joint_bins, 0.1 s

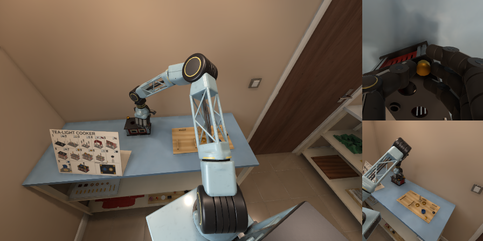R joints 26 55 48 91 -48 56 -96, 791 64 992, 0 -1 -100, -70 71 0, 19, tips 0 -21 175, 30 13 176, 0 21 178, -30 13 176. Torso joints 603. Base. Camera 14 164 1758, 63 -33 -70, -46 -89 0

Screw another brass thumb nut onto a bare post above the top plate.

124 125 121 128 134 124 160 6 128 128 128 128 128 128 128 128 128 128 128 128 128 128 128 128
